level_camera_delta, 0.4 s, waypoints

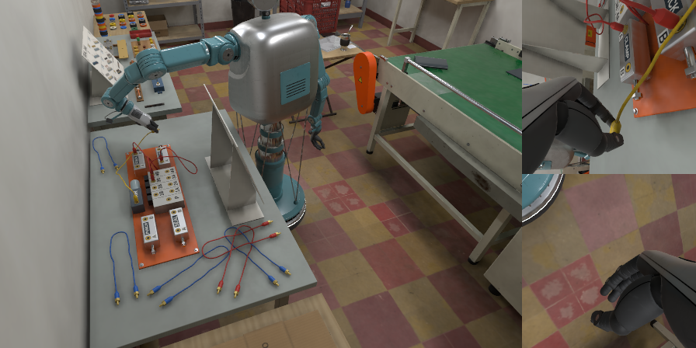R 408 1351 1772, 60 70 -39, -38 67 64, 25, tips 15 27 124, 21 67 125, 4 67 126. L -468 914 1311, 32 87 38, -85 8 53, 3, tips 13 -34 124, 16 -58 125, 7 -44 64. Base. Camera 1795, 1 67 75, 100 -2 0

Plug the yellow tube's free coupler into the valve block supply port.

R500500500500500500501t500500500i500500500m500500499 L438431474454504533497t501493499i501506498m500500500
